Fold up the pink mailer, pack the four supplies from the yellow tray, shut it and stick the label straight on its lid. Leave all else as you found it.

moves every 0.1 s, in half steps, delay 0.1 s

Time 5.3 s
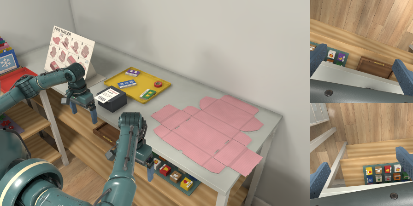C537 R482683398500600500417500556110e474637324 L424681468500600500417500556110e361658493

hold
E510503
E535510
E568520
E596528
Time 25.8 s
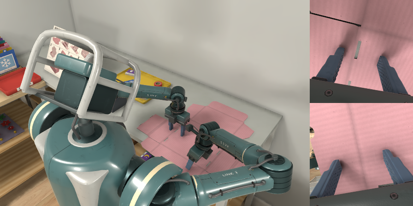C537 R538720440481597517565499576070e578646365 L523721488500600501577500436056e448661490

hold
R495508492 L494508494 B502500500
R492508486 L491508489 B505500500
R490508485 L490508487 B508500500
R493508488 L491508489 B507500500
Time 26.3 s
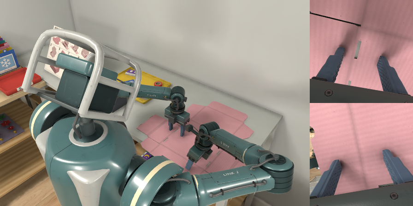C537 R538720440480597517564499576070e578646365 L523721487500600501577500436056e448661492

R496508493 L494508494 B504500500
hold
hold
R493478497505500497500 L501508502500502500500
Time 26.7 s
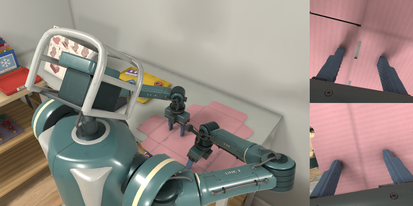C537 R538720440480597517564499576070e580646366 L523721487500600501577500436056e448662494

R481458493513500490500 L501514502
R463460485527502476500 L501516502500502500500
R447480476539502464500
R446502477543500464500
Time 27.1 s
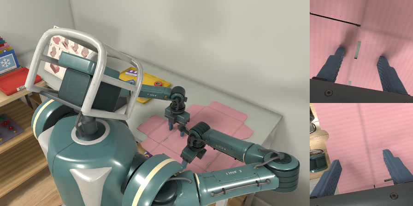C537 R531713436494595532563479574070e580642363 L523721487500600501576501435056e449662493

R454520486541500467500
R474534504530502479500
R498542523
R513528529
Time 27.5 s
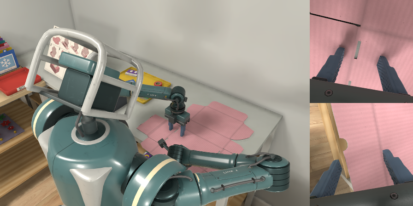C537 R524720435512583554557450565070e579652370 L523721487500600501576501435056e449662493

R518500529e500486504
R515478521497500502500e503468501
R512466516495500503500 L500516500
R514458519491500508500
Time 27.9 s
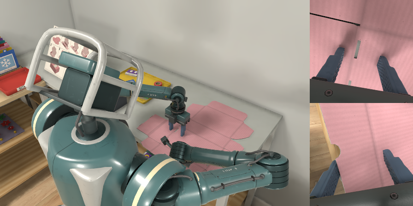C537 R526717439510585551557453567071e579647370 L523721488500600501576501435056e449661493

R521454527487500513500
R530456533482502516500
R535462542475502520500
R542472549469500526500
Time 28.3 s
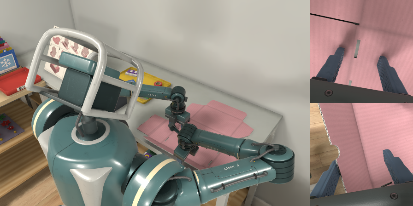C537 R531708444499593537562471573071e579638369 L523721488500600501576501435056e449661493

R547482553469500529500 L496516498498502501500
R549492552479502523500
R549502549
R548516543
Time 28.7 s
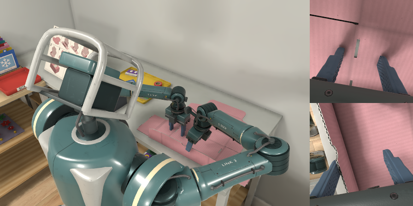C537 R540706454485596522565493576071e577638374 L523721487500600501576500435056e449661493

R539528540502500499500
R530534533
R523538526
R518538517
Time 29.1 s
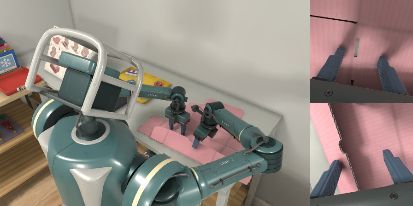C537 R547711461484596522565493576071e576642378 L523721487500600501576501435056e449661493

R516546514
R515546512
R512542509
hold
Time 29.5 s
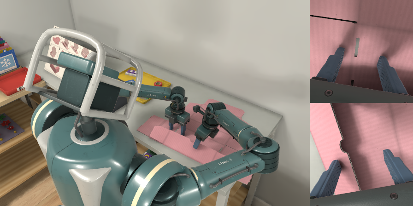C537 R548713463482596520565496576072e575645381 L523721487501600502576500435056e449662493

hold
hold
hold
hold
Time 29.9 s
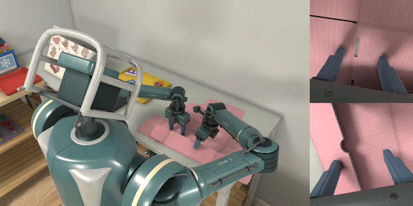C537 R548714463482596521565496576071e575645381 L523721487501600501576500435056e449662493

hold
hold
hold
hold
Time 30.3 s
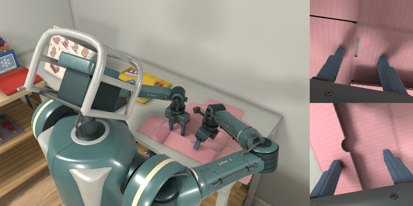C537 R548715463483596521565494576070e575646381 L523721487500600501576500435056e449662493

R506520501502500496500
R506520501
R504514500e501494497 Le497508499
R495488489
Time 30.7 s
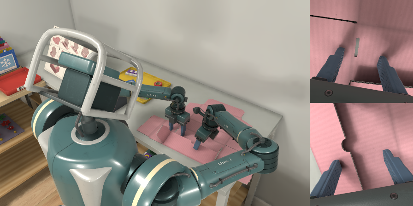C537 R548715463484596522565494576070e575645381 L523721487500600501576501435056e449662493

R484462475
R471452464
R461458456
R456474448
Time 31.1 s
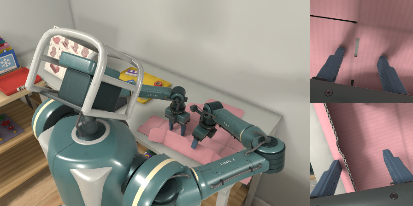C537 R544707457485596522565493576070e576641377 L523721487500600501576501435056e449662493

R457488449
R475498471
hold
R500502500
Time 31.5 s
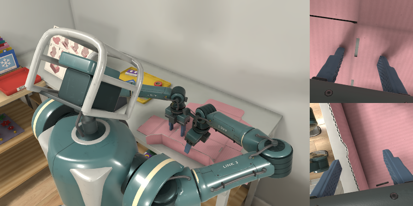C537 R536705449485596523565492576070e578638371 L523721487500600501576501435056e449662493

hold
R500506500501498502460
R503522493501494506460
R508538486502490511460
R509546485503490512460
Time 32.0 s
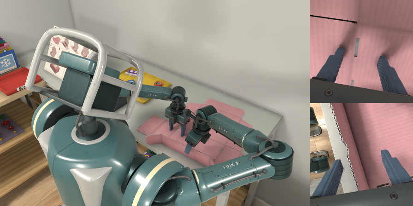C537 R537707448483596523564493577060e579639370 L523721487500600501576501435056e449662493

R509542488504490510460e507524477
R505524492501494506460e503510489
R502508499501498502467 L499508506
R501502502500500500500 L503478517498492501500
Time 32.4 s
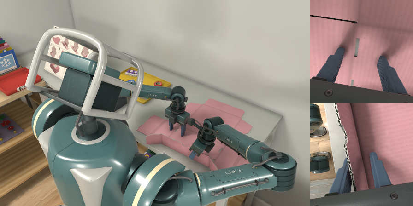C537 R538714445474594523559496581024e580644366 L523721487500600501576501435056e449662493

L505444535498486497500
L495430548490488485500
R499498498501500502500 L479440560481494474500
R499494498504500507500 L477456576473498465500
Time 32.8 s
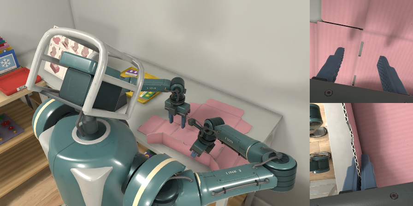C537 R538715445474594523559496581003e580645366 L523712494504600497580495441056e445658495

R503490498508500514500 L483472583470500460500
R505490497510500515500 L493488584470500460500
R505490497510500515500 L502506574474500466500
R503490498512500516500 L505540542486500481500
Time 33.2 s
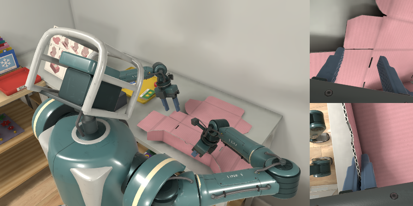C537 R539712445466590529558496581003e581647359 L519705513535590474573456447056e431662499

R503492498512500516500 L510560505
R501496497 L523544484
L532518475
L535506473
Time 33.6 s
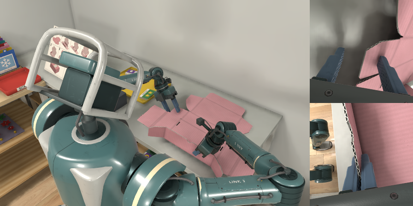C537 R540710444461586533559496581003e581648356 L522714515540587470570450449056e433666498

R498502501 L532504475
L521502485
hold
hold
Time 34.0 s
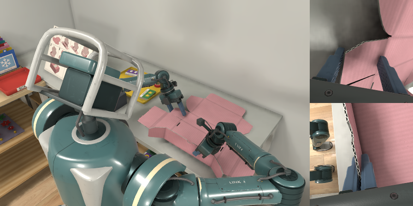C537 R540710444460586533559496581003e581648355 L528715510540587471570451449056e437667496

R498502501501500502500
R495510503496500493500
R494516506490500485500 L502498499501500502500
R494518506486500481500 L509482492509500511500
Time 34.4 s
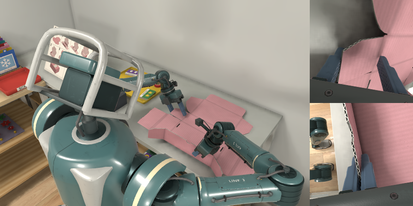C537 R539712445464588531559496581003e581648357 L528715510540587471570451449056e437667496

R495516503486500481500 L521468485516500523500
R498510501492500486500 L532468475522500531500
L535478473526500534500
L524488482516500523500
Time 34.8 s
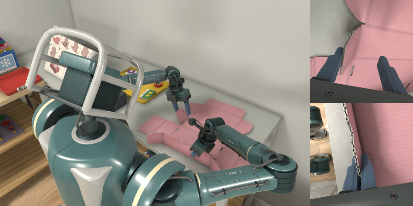C537 R538714445473593525559496580003e580645364 L533709506523596483578471444056e447660495

hold
hold
hold
L500502504504500507494
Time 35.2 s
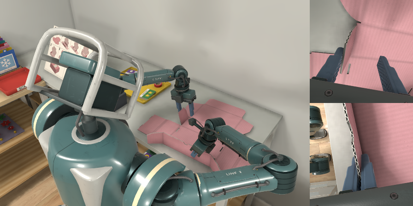C537 R538714445473593525559496581003e580645364 L535708505517598488579479443056e454656492

L501504509508500514500
L502504511510502515500
L500506512508502516494
L500506512508500516500
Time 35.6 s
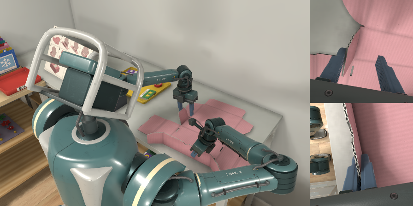C537 R538714445473593525559496581003e580645364 L535708507507600493580490441046e459654489

L499504510508500516494
L500502507506500510500
L501502502502500503494
hold
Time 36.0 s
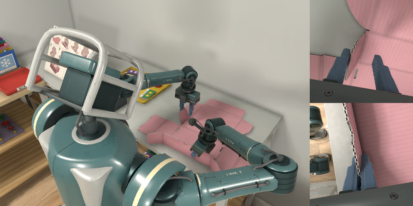C537 R538714445473593525559496581003e580645364 L535709509498600498581501441034e466653484

L500502500500500500494
hold
L500500500500500500494
hold
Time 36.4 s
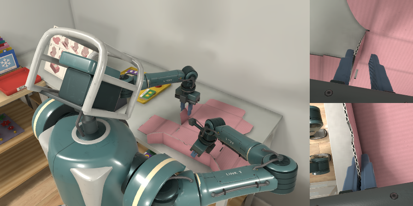C537 R538714445473593525559496581003e580645364 L535709509497600498581501441023e466653483

L500500500500500500494
hold
L500500500500500500494
hold
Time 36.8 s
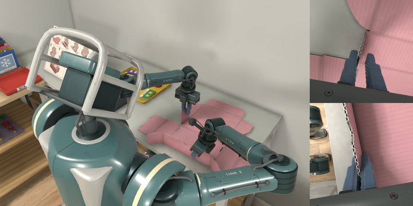C537 R538714445473593525559496581003e580645364 L535709509497600498581501441011e466653483

L500500500500500500497
hold
L500502500500500500497
L499498498506500494500
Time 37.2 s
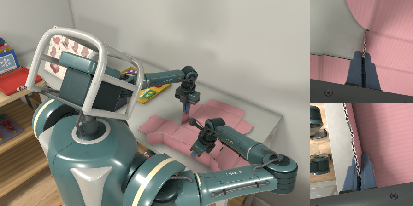C537 R538714445473593525559495581003e580645364 L535709509498600498581501441002e466653484

L495494496518500487500
L492490491524500482504
L490488487530500479500
L489488486533500477500
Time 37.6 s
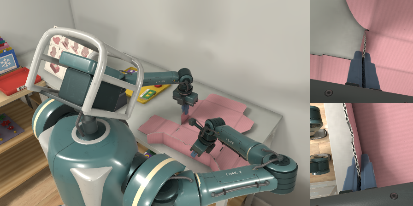C537 R538714445473593525559495581003e580645364 L534707507508599512581500442002e457653490

L488490484535500476500
L487492482533502477500
L486492481530502477500
L482496476525502480500
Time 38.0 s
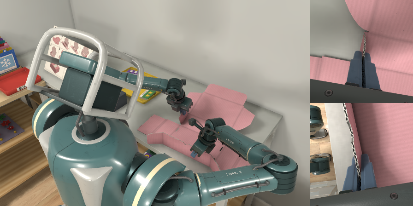C537 R538714445473593524559496581003e580645364 L531705504525590537581501442002e445652496

L477502467514502489500
L475506459
R504500507 L472516451
L473524449493504504504
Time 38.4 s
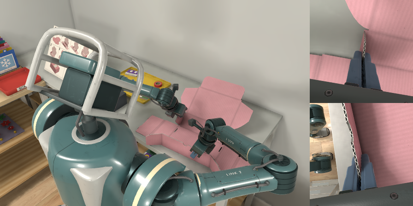C537 R538714444471593523557498582003e580646364 L527705498533582547582500443003e439652498

L474532455
L477540460
L482550467
L488556472496504505500e501522497
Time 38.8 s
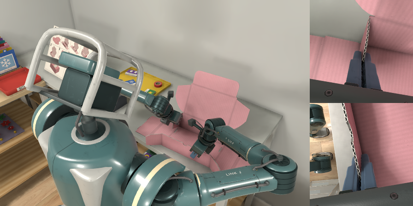C537 R538714444472593523558497582003e580646364 L521709490533582547582500443002e437655499

L491554482498504504500e501520497
L495544489498502501500e501518497
L497530495498502501500
L498524497
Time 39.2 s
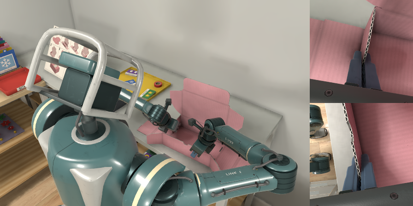C537 R538714445473593524559496581003e580645365 L520716487535581548581500442002e437659498

hold
hold
R501502502499500498521
hold
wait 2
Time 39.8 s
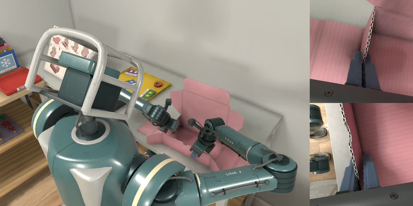C537 R538714445474593524559496581018e580645365 L520716487535580549581500442002e437659498

R501500502
hold
R501500502
hold
R505482497
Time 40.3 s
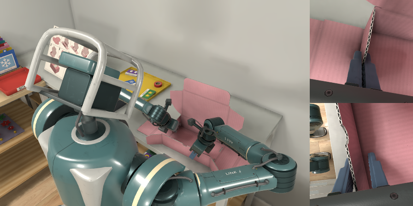C537 R538714445474594524559496581024e580645365 L520716487535580549581500442002e437659498

R515454490
R521434485e503464470
R521428485
R516444488
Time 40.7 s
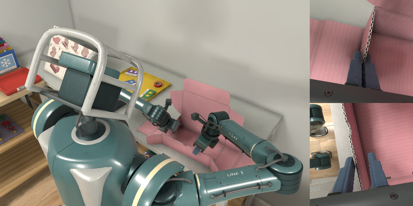C537 R541703442474594524559495581024e581641361 L520716487535580549581500442002e437659498

R508474495
hold
hold
hold
hold
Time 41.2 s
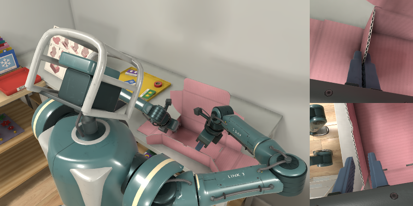C537 R543698441474594524559496581024e581638358 L520716487535580549581500442002e437659498

hold
R502504503
hold
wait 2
R546502498514498500476 L496528498
